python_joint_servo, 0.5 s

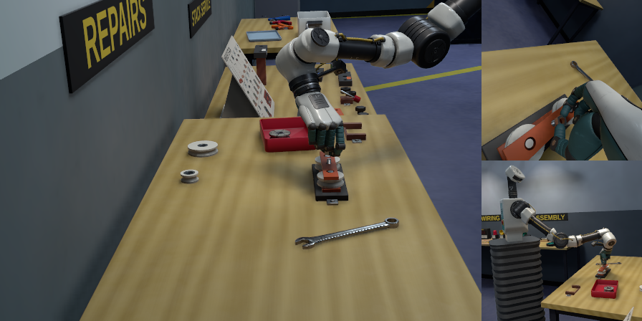R joints 39 25 59 56 -96 -80, 529 -345 65, 0 0 -100, 29 96 0, 5, tips 18 33 106, 19 59 108, 6 45 63, -10 43 56, -22 41 51. Torso joints 441. Base. Camera 1541 541 534, -62 -71 -33, -75 66 -4
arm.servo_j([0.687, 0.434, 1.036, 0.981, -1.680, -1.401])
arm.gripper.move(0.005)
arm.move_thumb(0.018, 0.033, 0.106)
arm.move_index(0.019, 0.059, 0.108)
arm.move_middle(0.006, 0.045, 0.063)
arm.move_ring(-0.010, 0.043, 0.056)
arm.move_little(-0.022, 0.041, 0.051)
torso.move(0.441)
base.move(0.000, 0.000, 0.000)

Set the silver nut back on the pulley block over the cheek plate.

arm.servo_j([0.699, 0.424, 0.999, 0.969, -1.675, -1.443])
arm.gripper.move(0.000)
arm.move_thumb(0.018, 0.038, 0.104)
arm.move_index(0.020, 0.052, 0.104)
arm.move_middle(0.007, 0.045, 0.063)
arm.move_little(-0.021, 0.041, 0.051)
